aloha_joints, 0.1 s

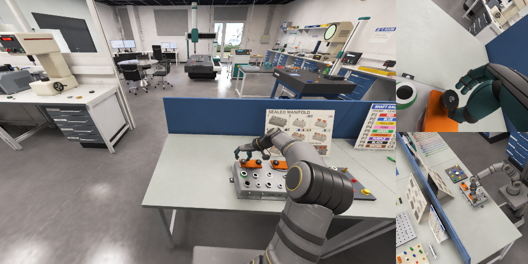R joints 33 30 18 85 31 62 -93, 530 -50 101, 1 0 -100, 48 88 0, 33, tips 8 16 104, 20 62 105, 5 61 105. Torso joints 511. Base. Camera 28 162 639, 81 4 -59, 5 -100 0
[0.570, 0.525, 0.319, 1.480, 0.544, 1.081, -1.619, 0.41, 0.008, 0.016, 0.104, 0.020, 0.062, 0.105, 0.005, 0.061, 0.105, 0.511, 0.000, 0.000, 0.000]

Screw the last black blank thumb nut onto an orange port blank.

[0.585, 0.491, 0.323, 1.531, 0.556, 1.073, -1.635, 0.47, 0.014, 0.012, 0.105, 0.020, 0.062, 0.105, 0.005, 0.062, 0.105, 0.511, 0.000, 0.000, 0.000]
